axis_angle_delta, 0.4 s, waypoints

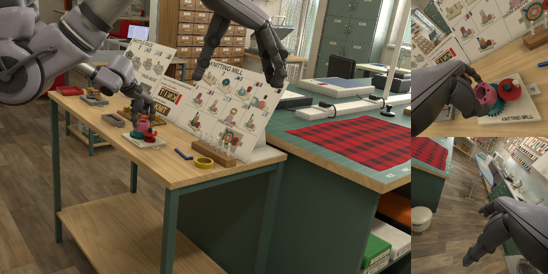R 429 -279 389, 1 0 -100, 100 -1 1, 96, tips 15 -12 123, 26 105 124, 5 106 125, -16 106 122, -40 102 103. L 273 461 63, -2 2 -100, -67 -75 -1, 31, tips 14 -14 124, 23 -74 125, 5 -45 62, -12 -43 56, -28 -40 51. Base. Camera 302 -865 496, 14 93 -33, 99 -12 9

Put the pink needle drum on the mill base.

right rotation: 0.00 0.89 0.46 0.7; thumb: 0.0 0.0 0.0; index: 0.0 0.0 0.0; ring: 0.0 0.0 0.0
left position: 0.0 0.0 0.1; gripper: 2.9; thumb: 0.0 0.1 0.0; index: 0.0 -0.1 0.0; middle: 0.0 0.0 0.0; ring: 0.0 0.0 0.0; little: 0.0 0.0 0.0
base: 0.0 0.0 0.0
